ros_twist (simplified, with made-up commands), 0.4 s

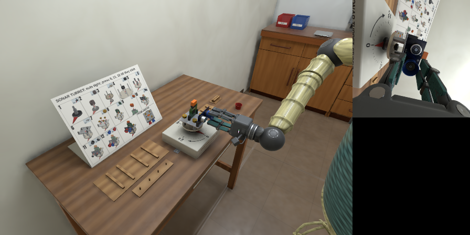R 605 -31 148, 94 33 1, -1 0 100, 37. Base. Camera 137 490 648, 66 -46 -59, -58 -82 0

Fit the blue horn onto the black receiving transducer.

twist: {linear: {x: 0.001, y: 0.001, z: 0.000}, angular: {x: 0.00, y: 0.00, z: 0.00}}
gripper: {position: 0.050}
cmd_vel: {linear: {x: 0.000, y: 0.000}, angular: {z: 0.000}}
